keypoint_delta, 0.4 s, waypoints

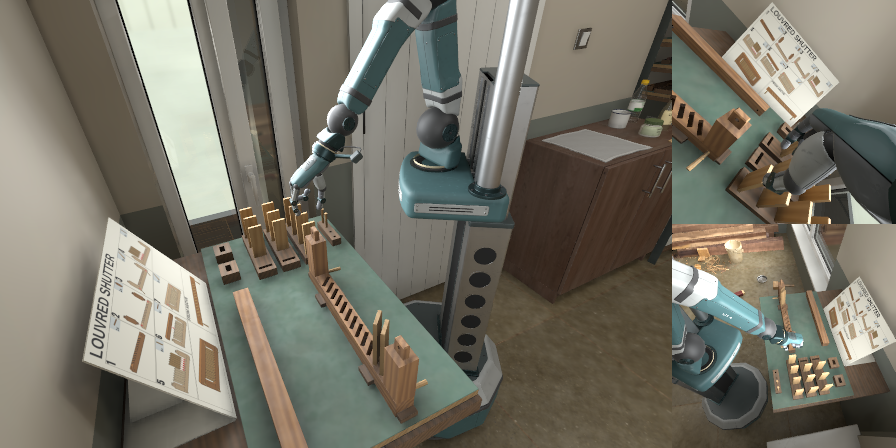R -94 452 802, -2 100 3, -89 0 -45, 28, tips 15 17 124, 15 77 125, 7 44 74. Base. Camera 649, -3 53 85, 100 5 0

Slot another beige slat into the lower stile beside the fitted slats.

R493554516496500497503500504t500500500i500500500m500500499 B500500500
